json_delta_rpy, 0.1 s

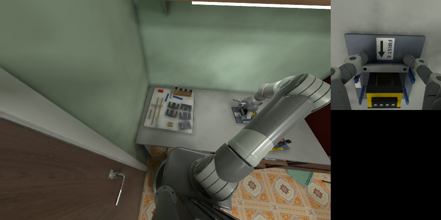R 615 -332 41, 2 0 -100, 98 19 2, 69, tips 0 -47 176, 30 125 157, 0 45 178, -30 123 159. Base. Camera 7 173 836, 52 13 -85, 24 -97 0

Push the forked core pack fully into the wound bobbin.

{"arm": {"position": {"x": 0.7, "y": -2.1, "z": -0.1}, "grip": 0.47, "middle": {"middle_x": 0.0, "middle_y": 1.0, "middle_z": -0.1}}}
